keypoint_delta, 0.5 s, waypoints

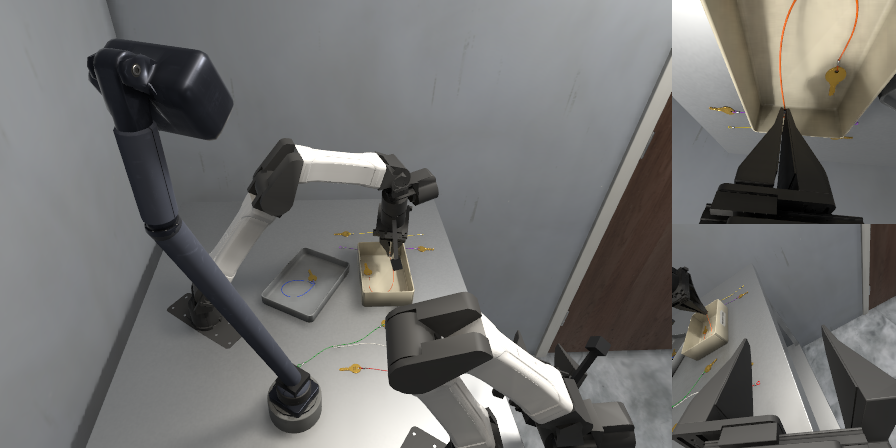R 373 676 520, 12 30 95, 95 24 -20, 75. L 139 747 845, 7 93 36, -99 1 16, 3. Camera 810, 0 61 79, 100 -1 0

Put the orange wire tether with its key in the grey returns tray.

R500500500 L419329450563474535551472526
